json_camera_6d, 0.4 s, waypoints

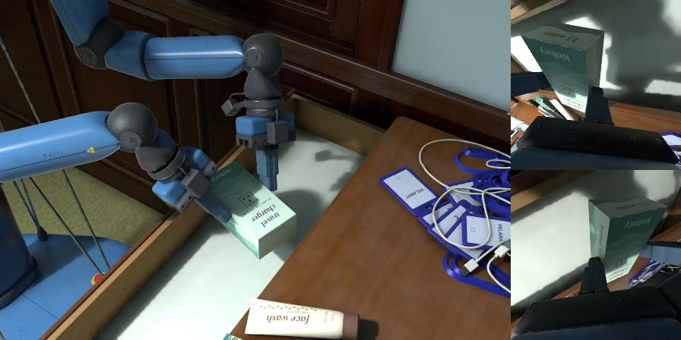R -58 75 1044, 58 62 53, 59 -76 25, 0. L 23 24 1090, 5 97 22, 83 -17 54, 0. Camera 1620, 0 -71 -70
{"right": {"position": [-0.058, 0.075, 1.044], "rotation": [-0.564, -0.169, 0.808, 0.592, -0.765, 0.253], "gripper": 0.000}, "left": {"position": [0.023, 0.024, 1.090], "rotation": [-0.562, -0.155, 0.812, 0.825, -0.166, 0.540], "gripper": 0.000}}

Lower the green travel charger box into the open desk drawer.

{"right": {"position": [-0.055, 0.116, 1.090], "rotation": [-0.563, -0.166, 0.810, 0.579, -0.779, 0.242], "gripper": 0.000}, "left": {"position": [0.018, 0.072, 1.133], "rotation": [-0.560, -0.159, 0.813, 0.827, -0.147, 0.542], "gripper": 0.000}}
